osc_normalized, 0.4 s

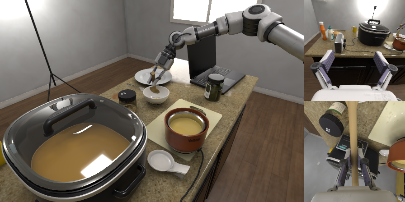R 556 -649 197, 56 24 -79, -74 57 -35, 13. L 601 344 274, 62 -78 -7, -77 -63 7, 96. Camera 661 90 587, -11 -82 -55, -99 14 -1

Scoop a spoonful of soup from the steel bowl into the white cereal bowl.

[0.016, 0.140, -0.031, -0.318, 0.220, 0.132, 1.00, 0.001, 0.002, -0.001, 0.000, 0.000, 0.000, -1.00]
